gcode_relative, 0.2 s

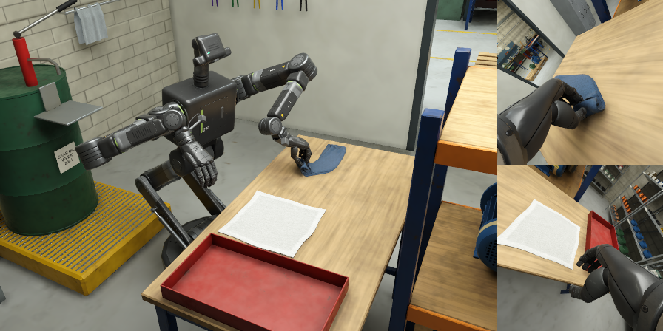R 411 -324 163, 0 0 -100, 100 0 0, 45, tips 15 17 124, 21 76 125, 4 77 125, -12 76 122, -28 79 109. L 473 134 39, 5 10 -99, -50 -86 -11, 1, tips 17 -44 121, 21 -60 125, 4 -61 124, -13 -57 122, -28 -59 109. Base. Camera 1431 -1144 953, -61 62 -50, 73 68 -5

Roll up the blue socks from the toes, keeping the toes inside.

T1 G91 G1 X0.0 Y0.0 Z0.0 A0.0 B0.0 C0.0 S44.8
T2 G91 G1 X5.3 Y9.4 Z11.9 A-9.1 B5.2 C-0.4 S0.0
T2 M100 (thumb) 0.1 -1.3 -0.2
T2 M100 (index) -0.1 1.8 -0.5
T2 M100 (ring) 0.0 0.9 0.0
